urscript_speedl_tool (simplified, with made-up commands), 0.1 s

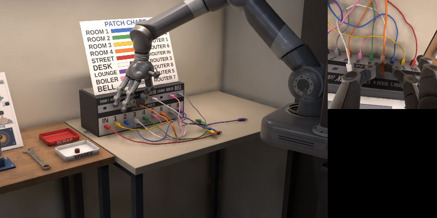R -102 471 1643, -8 99 9, -74 0 -67, 8, tips 0 -17 175, 30 99 175, 0 14 178, -30 94 176. Base. Camera 604, 0 29 96, 100 0 0

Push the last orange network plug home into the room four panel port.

speedl(in_tool([-0.012, -0.011, 0.006, 0.05, -0.15, -0.18]), a=5)
rq_move(255)
set_thumb([0.000, 0.000, 0.000])
set_index([0.000, 0.000, 0.000])
set_middle([0.000, 0.000, 0.000])
set_ring([0.000, 0.000, 0.000])
set_base([0.000, 0.000, 0.00])
